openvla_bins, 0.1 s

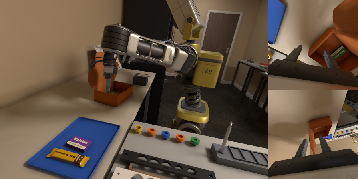R -63 -211 1195, -33 87 -37, 92 21 -33, 39. L -143 -16 862, -9 93 35, -9 -36 93, 75. Base. Camera 1277, 9 -93 -34

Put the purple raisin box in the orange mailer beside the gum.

128 128 128 128 128 128 91 124 135 106 129 111 121 183 128 128 128
